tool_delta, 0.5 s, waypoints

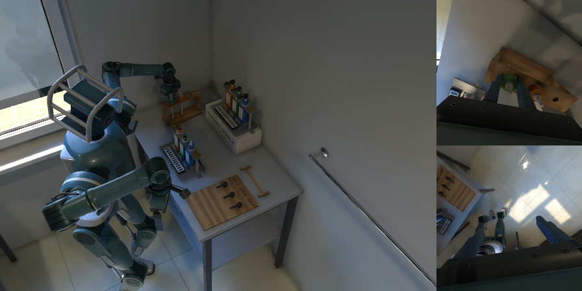R -167 1123 781, 0 100 0, -11 0 -99, 110. L -245 1491 1780, 0 100 1, 69 -1 72, 32. Base. Camera 1640, 1 72 69, 100 -1 0

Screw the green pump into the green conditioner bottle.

R500500500 L500500420500500500489
